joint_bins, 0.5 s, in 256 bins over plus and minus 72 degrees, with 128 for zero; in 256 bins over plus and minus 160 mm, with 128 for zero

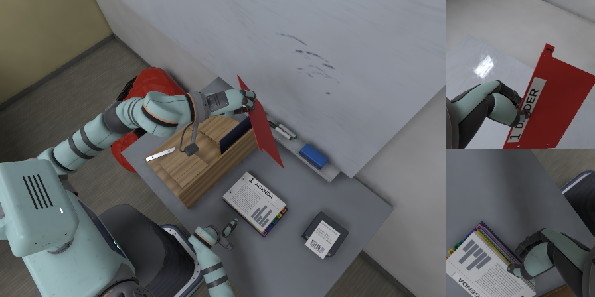R joints 26 53 -47 133 49 -100 -83, 426 -205 823, 94 4 -35, -35 -1 -94, 22, tips 13 22 105, 18 57 105, 3 57 105. L joints 116 12 -32 68 59 -98 59, 567 -136 1369, 63 -9 -77, -66 46 -59, 0, tips 13 -33 103, 17 -42 104, 3 -42 105. Torso joints 231. Base. Camera 308 -381 1872, 26 37 -89, 73 -68 -8

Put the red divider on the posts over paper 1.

126 126 127 131 103 129 133 70 128 128 128 128 128 128 128 128 128 128 128 128 128 128 128 128 1 128 128 128 128 128 128 128 128 128 128 128 128 128
